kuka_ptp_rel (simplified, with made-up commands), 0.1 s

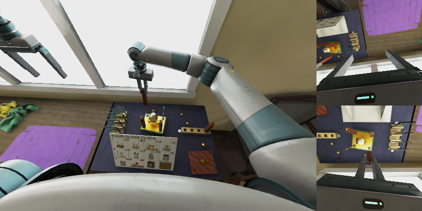R joints 81 -2 -84 78 -101 94 87, 595 132 1128, 0 0 -100, 14 99 0, 22. L joints 131 75 -119 99 101 -98 22, 510 554 1307, 0 0 -100, 0 100 0, 128. Torso joints 920. Base. Camera 129 9 1635, 58 4 -81, 7 -100 0

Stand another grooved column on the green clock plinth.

R: PTP_REL {A1 -1.06, A2 -0.06, A3 -0.72, A4 -0.48, A5 -0.90, A6 -0.99, A7 -0.30}
R: GRIP(0.0)
